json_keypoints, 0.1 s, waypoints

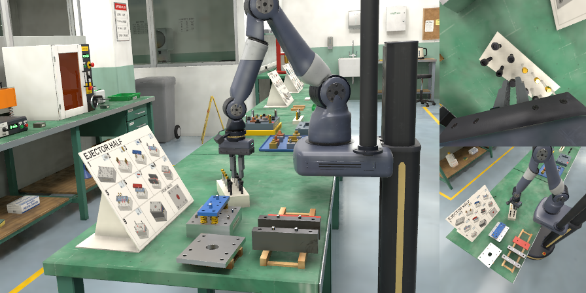R 359 129 88, -1 0 -100, 98 -19 -1, 15. Base. Camera 6 1712 531, 25 -95 -21, -97 -24 -5
{"arm": {"points": [359.8, 129.9, 208.2, 342.0, 132.7, 88.3, 376.1, 126.2, 88.1]}, "base": [0.0, 0.0, 0.000]}

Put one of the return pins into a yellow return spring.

{"arm": {"points": [357.3, 139.0, 288.2, 346.7, 141.0, 168.2, 366.6, 137.3, 168.1]}, "base": [0.0, -0.5, 0.000]}
